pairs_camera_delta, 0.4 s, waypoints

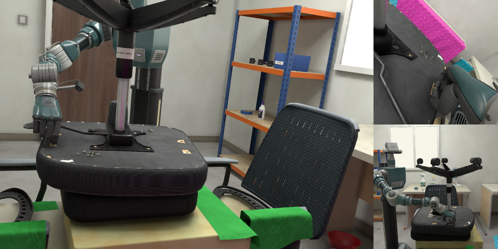R -388 58 1097, -8 99 13, 44 15 -88, 0, tips 18 35 106, 19 55 108, 6 44 73, -10 41 66, -22 40 59. Camera 1144, 11 -97 -21

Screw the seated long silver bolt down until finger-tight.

position x=+0 y=+0 z=+0 grip=+4 thumb thumb_x=+2 thumb_y=-3 thumb_z=+0 index index_x=-1 index_y=+5 index_z=+0 middle middle_x=+0 middle_y=+0 middle_z=+0 ring ring_x=+0 ring_y=+0 ring_z=-1 little little_x=+0 little_y=+0 little_z=+0
